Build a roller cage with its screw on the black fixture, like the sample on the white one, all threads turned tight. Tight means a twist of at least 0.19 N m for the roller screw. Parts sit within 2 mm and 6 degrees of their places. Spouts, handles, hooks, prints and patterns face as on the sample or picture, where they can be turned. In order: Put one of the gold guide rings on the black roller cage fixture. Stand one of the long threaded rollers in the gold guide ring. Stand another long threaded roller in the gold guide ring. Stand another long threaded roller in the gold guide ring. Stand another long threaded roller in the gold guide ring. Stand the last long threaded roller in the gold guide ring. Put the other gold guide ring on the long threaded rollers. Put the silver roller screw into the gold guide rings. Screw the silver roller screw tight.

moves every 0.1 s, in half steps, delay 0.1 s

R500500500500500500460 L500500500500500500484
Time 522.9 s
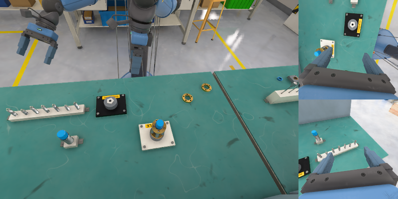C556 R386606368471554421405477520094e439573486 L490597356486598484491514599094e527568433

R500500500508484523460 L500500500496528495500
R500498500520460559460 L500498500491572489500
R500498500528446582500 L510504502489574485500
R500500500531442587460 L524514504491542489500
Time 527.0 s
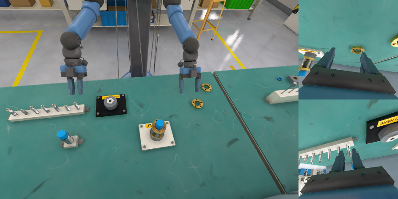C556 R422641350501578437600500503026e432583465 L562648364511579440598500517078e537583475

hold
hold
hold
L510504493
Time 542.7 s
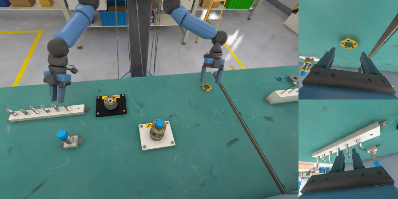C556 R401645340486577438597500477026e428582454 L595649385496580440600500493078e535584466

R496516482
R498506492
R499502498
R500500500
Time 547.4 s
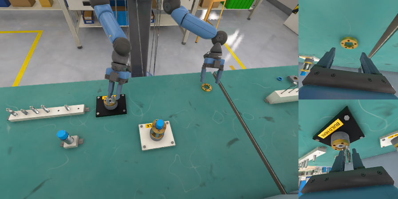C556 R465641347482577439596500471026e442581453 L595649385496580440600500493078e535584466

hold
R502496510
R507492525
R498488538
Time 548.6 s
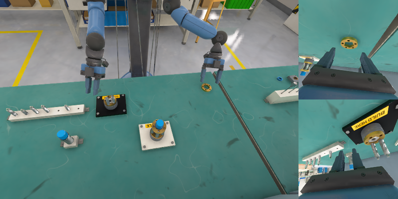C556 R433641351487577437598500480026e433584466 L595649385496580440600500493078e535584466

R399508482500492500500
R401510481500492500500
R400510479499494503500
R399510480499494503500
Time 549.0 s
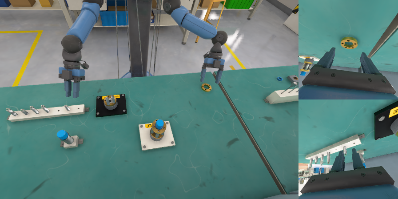C556 R414643347491576436599499485026e432583463 L595649385496580440600500493078e535584466

R401508481500492500500
R412510476500494500500
R431512465501496502500
R456512461
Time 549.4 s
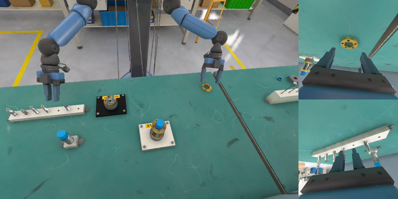C556 R393646342494576435599499490026e426582454 L595649385496580440600500493078e535584466

R479510463
R493508475500500500500
R499504487
R500500496
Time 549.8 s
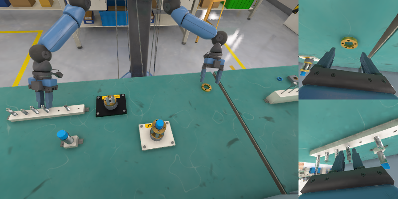C556 R389648335494576435600500490026e421578444 L595649385496580440600500493078e535584466

hold
hold
hold
R500500500500500500485
hold
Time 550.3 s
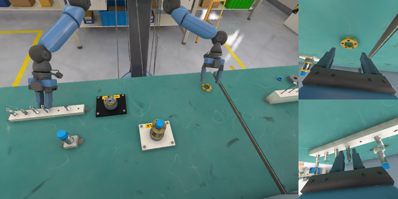C556 R389648335494576435600500490026e421578443 L595649385496580440600500493078e535584466

hold
hold
hold
hold
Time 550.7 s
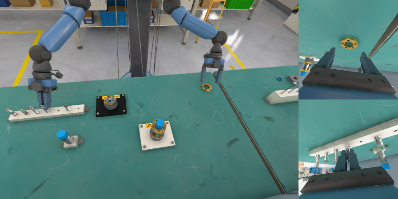C556 R389648335494576435600500490013e421578443 L595649385496580440600500493078e535584466

R500496500
R501482502
R505464506500498500500
R524454524500494500500
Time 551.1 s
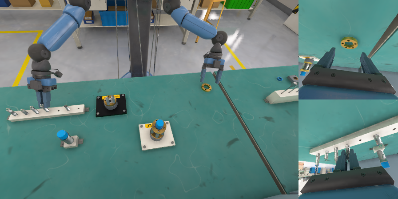C556 R389644335494576436600500491013e422579445 L595649385496580440600500493078e535584466

R549454539500492500500
R576468536500490500500
R595482525498488501500
R603490519498486501500
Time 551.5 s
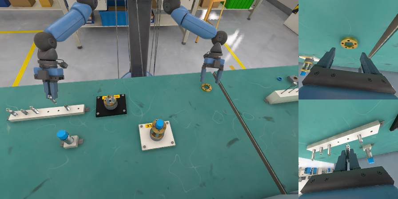C556 R402637342498576435600500497013e426582454 L595649385496580440600500493078e535584466

R601494520500488500500
R601494520499488498500
R603494519499488498500
R603492519500488500500
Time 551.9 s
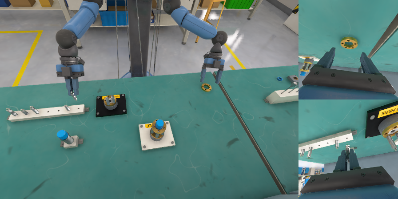C556 R425636346504576435600500506013e431583463 L595649385496580440600500493078e535584466

R601492520500488500500
R601492518500486500500
R601494520500486500500
R596496518499488498500
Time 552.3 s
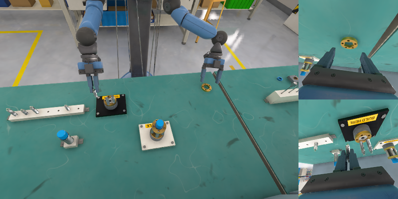C556 R450634351510576436599501517013e433584467 L595649385496580440600500493078e535584466

R586500516501490497500
R558510511
R527518505500498500500
R509516500
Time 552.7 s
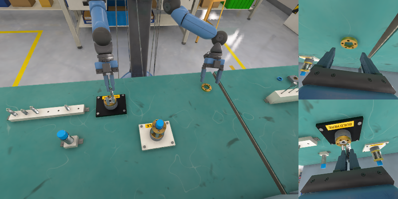C556 R463635353514576437598500521013e434584467 L595649385496580440600500493078e535584466

R502508499
hold
hold
hold
R498502501
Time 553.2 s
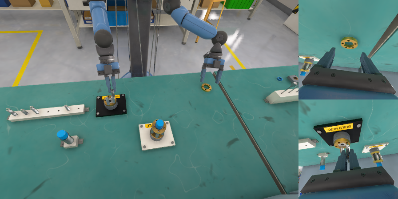C556 R464637353514576437598500521013e434584467 L595649385496580440600500493078e535584466

R498508501499500498500
R498512501
R500512500
R500510500
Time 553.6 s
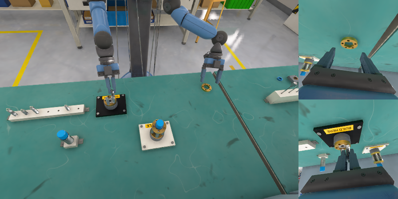C556 R464639353514576436598499521013e434584467 L595649385496580440600500493078e535584466

R500508500
hold
hold
R500502500500500500513
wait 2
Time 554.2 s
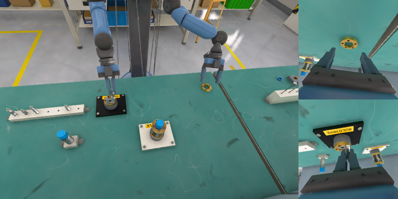C556 R464640353514576436598499521013e434584467 L595649385496580440600500493078e535584466

hold
hold
R500498500
R500496504
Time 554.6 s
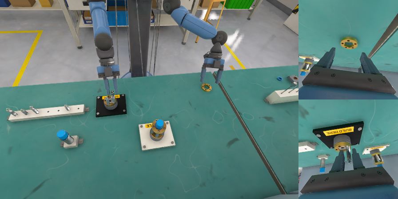C556 R464641353514576436598499521026e434584467 L595649385496580440600500493078e535584466

R495492518
R485486529
R455488523500504500500
R425496508500508500500
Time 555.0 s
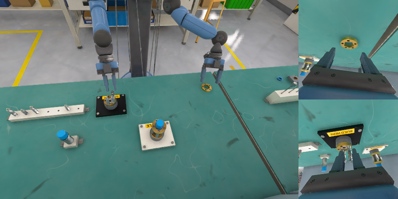C556 R461639357514576436598499521026e433584470 L595649385496580440600500493078e535584466

R408504491500512500500
R400508479500514500500
R398508474501514502500
R398510474501514502500
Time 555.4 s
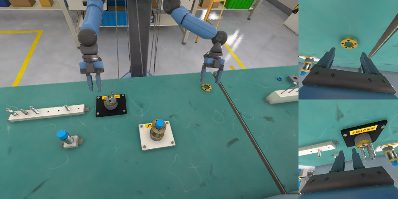C556 R440640355509576435599499512026e433584472 L595649385496580440600500493078e535584466

R399510476500514500500
R397508477498514501500
R397508477498514501500
R399508476501516502500
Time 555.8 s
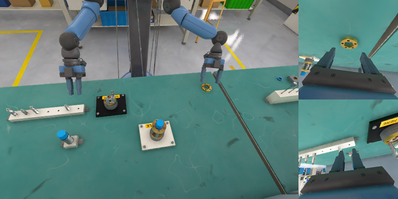C556 R417642350502576435600499502026e432584466 L595649385496580440600500493078e535584466

R399508476501516502500
R399510476500514500500
R400510478500514500500
R403508476501514502500
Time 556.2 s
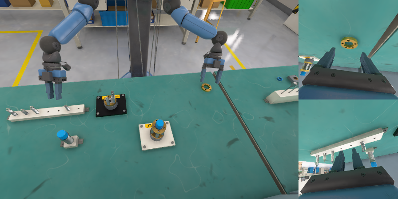C556 R395644344495576435600499491026e427582457 L595649385496580440600500493078e535584466

R421510466501510502500
R441512459500508500500
R467512462
R486510469
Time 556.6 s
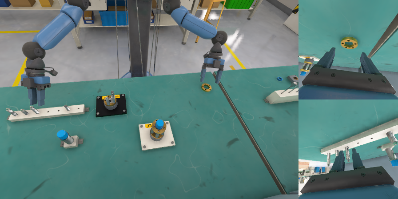C556 R379647337490576435599499484026e419578444 L595649385496580440600500493078e535584466

R495504480
R500500491
hold
R500498500
